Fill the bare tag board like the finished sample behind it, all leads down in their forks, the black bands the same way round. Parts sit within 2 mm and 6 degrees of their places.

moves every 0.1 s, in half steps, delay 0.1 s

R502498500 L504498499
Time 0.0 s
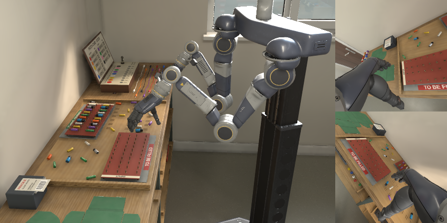C527 R509678668500600500405500470096t515488623i521606624m504606625r487607622l472604602e571688653 L481676577500600500595500530096t515512623i521394624m504394625r487393622l472396602e563675564

L507498495
L512498488502500498500
R504500497 L522500474501500496500
L534500460501500494500
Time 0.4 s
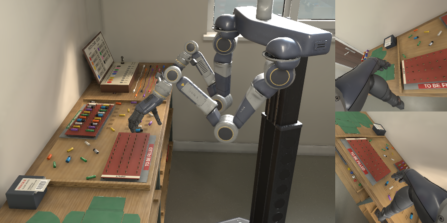C527 R509678668500600500405500470096t515488623i521606624m504606625r487607622l472604602e571688653 L483676576501600501595499530096t515512623i521394624m504394625r487393622l472396602e563675564

L546500446503500491500
L557498435505500491500
L562498430503500491500
L562500430502500490500
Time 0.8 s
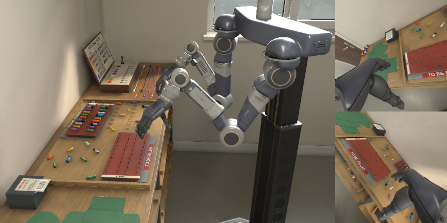C527 R509679667500600500405500470096t515488623i521606624m504606625r487607622l472604602e571688653 L493676564507600503595492530096t515512623i521394624m504394625r487393622l472396602e567678560

L562500428502500490500
L562498430502500490500
L553500439503500491500
L541500453503500493500
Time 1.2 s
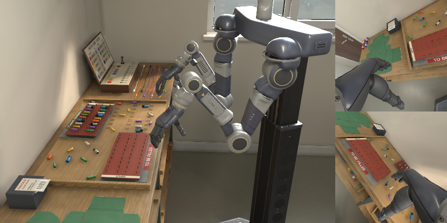C527 R509678667500600500405500470096t515488623i521606624m504606625r487607622l472604602e571688653 L505676550514599504594486530096t515512623i521394624m504394625r487393622l472396602e572681555

L533500465501500494500
L529498467499500494500e498500512
L527496465501500496500e490494550
L527498467501500496500e481486574
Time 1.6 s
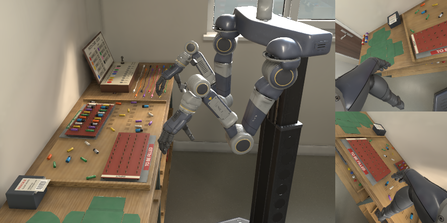C527 R509678667500600500405500470096t515488623i521606624m504606625r487607622l472604602e571688653 L514676540518598506594481530096t515512623i521394624m504394625r487393622l472396602e574681555

L530500471501500494500e479482570
L530500471e478480556
L529500467499500496500e475476544
L541500451501500494500e462466544
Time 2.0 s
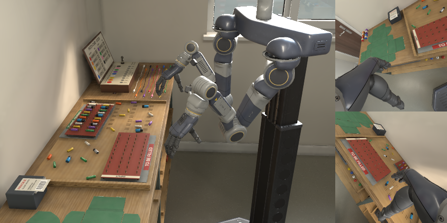C527 R509679667500600500405500470096t515488623i521606624m504606625r487607622l472604602e571688653 L520676534521597507593478529096t515512623i521394624m504394625r487393622l472396602e569678569

L555500437503500491500e445452539
L562506432502500490500e442452519
L564512429502500490500e447460496
L564520427502500490500e453464481
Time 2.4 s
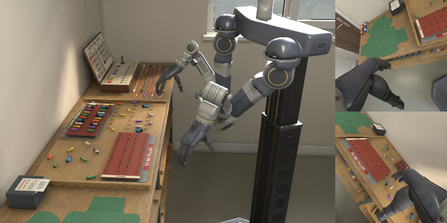C527 R509679667500600500405500470096t515488623i521606624m504606625r487607622l472604602e571688653 L531677521528596509591471529096t515512623i521394624m504394625r487393622l472396602e559669576

L562530428500500490500e456466477
L562540428500500490500e457466472
L562544430502500490500e458464464
L555542439502502490500e464466461
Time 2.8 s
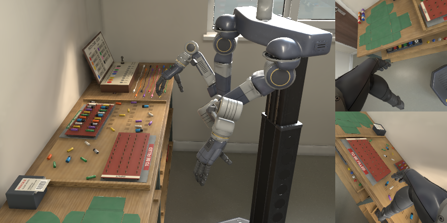C527 R509679667500600500405500470096t515488623i521606624m504606625r487607622l472604602e571688653 L543683507534593511589464529096t515512623i521394624m504394625r487393622l472396602e549661571

L545538449501502492500e470472464
L533526465499500494500e484484472
R502498502 L521514479499500496500
L511506492
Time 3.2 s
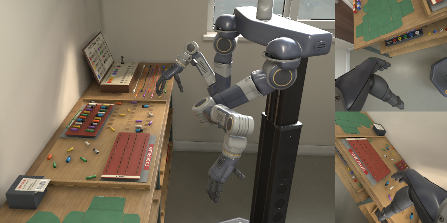C527 R509678667500600500405500470096t515488623i521606624m504606625r487607622l472604602e571688653 L554692495540591513586458528096t515512623i521394624m504394625r487393622l472396602e543655563

hold
hold
L502498500
hold
B503494507
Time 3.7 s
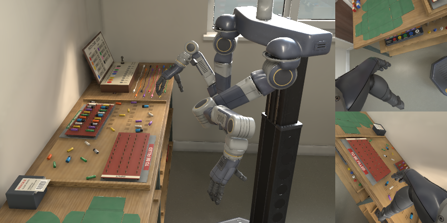C527 R509678667500600500405500470096t515488623i521606624m504606625r487607622l472604602e571688653 L554692494540591513586458527096t515512623i521394624m504394625r487393622l472396602e543656562

B508483521
B515470536
B521460549
B526452558
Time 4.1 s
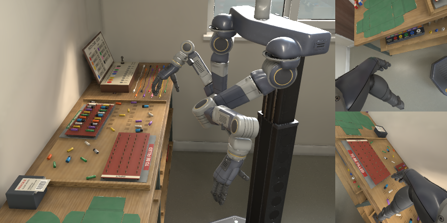C527 R505678666499600501406499466096t515488623i521606624m504606625r487607622l472604602e563688657 L557692495539591515585458531096t515512623i521394624m504394625r487393622l472396602e541656564

B528448563
B528448564
B527452561
B523458554
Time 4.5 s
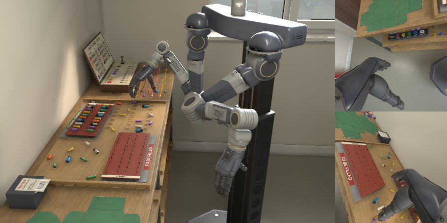C527 R473679664500600500415500448096t515488623i521606624m504606625r487607622l472604602e537688664 L559692507536591522577458548096t515512623i521394624m504394625r487393622l472396602e532656569

B518466543
B512477529
B505490513
hold
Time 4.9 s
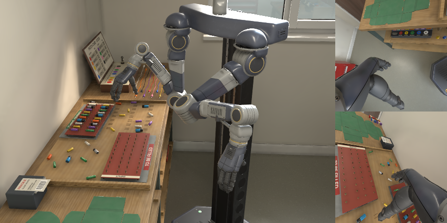C527 R454679656500600500423500437096t515488623i521606624m504606625r487607622l472604602e518688666 L560692513533591527570458558096t515512623i521394624m504394625r487393622l472396602e526656570

hold
hold
hold
hold
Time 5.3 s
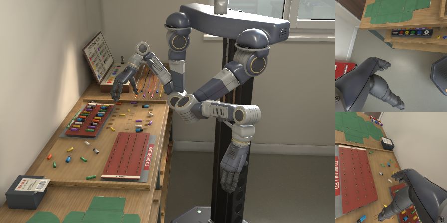C527 R456678656499600500423500436096t515488623i521606624m504606625r487607622l472604602e518688666 L563692512532591527570458558096t515512623i521394624m504394625r487393622l472396602e526656571

hold
hold
hold
hold
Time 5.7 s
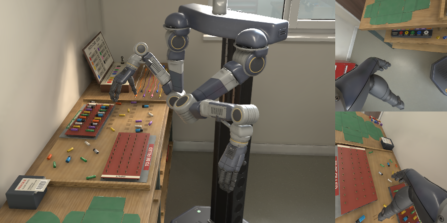C527 R454679656500600500423500436096t515488623i521606624m504606625r487607622l472604602e517688666 L561692513533591527570458558096t515512623i521394624m504394625r487393622l472396602e525656571

hold
R500508500e498508500 L500506500e500508500
R500522502e498522500 L500522502e500522500
R502538502e502536500 L500538502e500536502
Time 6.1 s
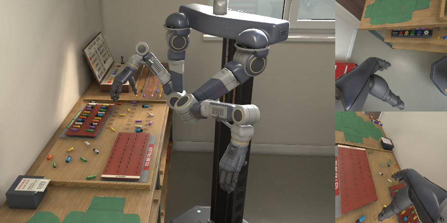C527 R455679656500600500423500436096t515488623i521606624m504606625r487607622l472604602e517688666 L562693512533591527570458558096t515512623i521394624m504394625r487393622l472396602e526656571

R502546502e508542501 L502546502e500544502
R502550502e510542502 L502550500e502546502
R502544502e506542501 L502546500e500544502
R502534500e490540498 L502534502e498538498
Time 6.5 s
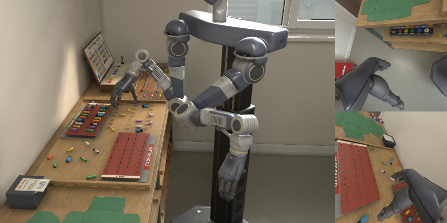C527 R455689656500600500423500436096t515488623i521606624m504606625r487607622l472604602e519697667 L561703513533591527570458558096t515512623i521394624m504394625r487393622l472396602e526665571

R502516500e479532497 L502516502e497526494
hold
hold
hold
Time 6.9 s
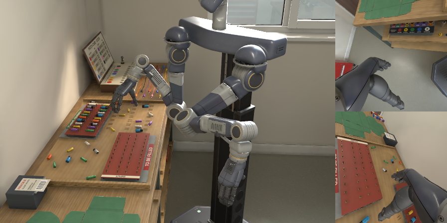C527 R455694656500600500423500436096t515488623i521606624m504606625r487607622l472604602e517703666 L561707512533591527570458558096t515512623i521394624m504394625r487393622l472396602e525671571

hold
hold
hold
Ri501500500r500487501l500497502
Ri502500500m501500500r500460494l502476507
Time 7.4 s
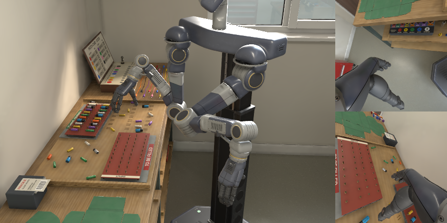C527 R455694656500600500423500436096t515488623i521606624m504606625r487607622l472604602e517703666 L562707513533591527570458558096t515512623i521394624m504394625r487393622l472396602e526671571

Rm502500500r502438468l506444494
Ri502500500m502500500r503447450l507438465
Rr502473452l505460454
Rr501495473l502489463
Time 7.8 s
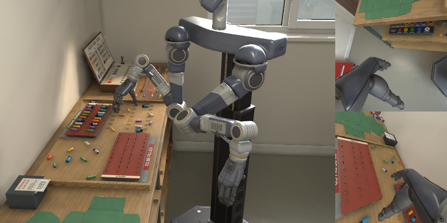C527 R455694656500600500423500436096t515488623i523605624m505606625r488554605l475563606e517703666 L561707513533591527570458558096t515512623i521394624m504394625r487393622l472396602e526671571

Rl500500487
R500500502t500501501i500497501m500498500r500501497l500501494
R496502501500504500500t500510501i500487501m500490500
R491506497500508500500t500511501i500485501m500488500r500500499
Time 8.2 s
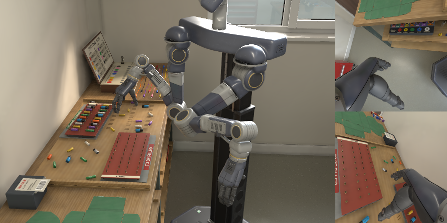C527 R455694656500600500423500436096t515488623i524605624m506606625r490540567l478538562e517703666 L561707513533591527570458558096t515512623i521394624m504394625r487393622l472396602e526671571

R480512489500516500500t500515501i500488500m500488500
R467518483500526500500t500513500i500490499m500488500
R452526479500534500500t500513500i500489500m500488500
R441532473500538502500t500513500i500488500m500488500
